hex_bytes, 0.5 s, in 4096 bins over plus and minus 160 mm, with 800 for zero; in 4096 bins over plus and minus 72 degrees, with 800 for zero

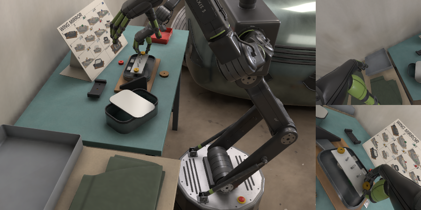R -69 893 1523, 1 100 2, -98 1 -20, 19, tips 15 30 125, 24 64 126, 6 63 126, -10 40 66, -21 39 59. L -53 438 835, 0 100 0, 100 0 9, 96, tips 15 12 123, 21 -106 124, 4 -106 125, -13 -107 122, -28 -104 102. Base. Camera 1791, 1 63 77, 100 -1 0

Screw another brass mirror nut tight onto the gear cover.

7F58087FA7F87FE732FC98188DA7AD7E97557D47FE7A97CC8018047CE80E8017D07FA7FE803800800800000800800800800800800800800800800800800800800800800800800
